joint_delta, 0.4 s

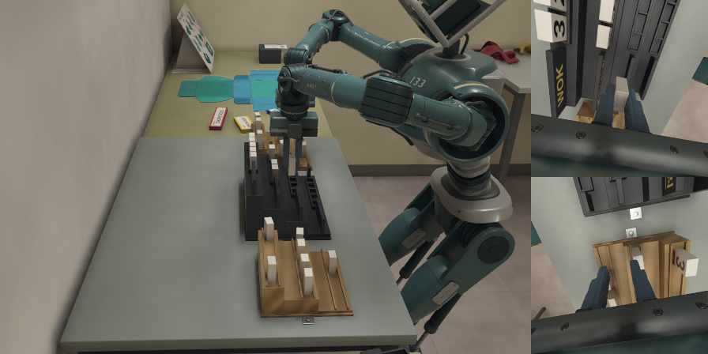R joints 113 50 -110 119 -78 80 -28, 392 -191 135, 0 1 -100, 100 6 1, 30. L joints 117 36 -109 106 110 -82 155, 428 130 179, 0 0 -100, -100 2 0, 15. Torso joints 334. Base. Camera 559 1371 758, -5 -89 -45, -100 5 2

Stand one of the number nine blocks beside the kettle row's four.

R505686447556431516371500 L476324530347531497533485 B500500500
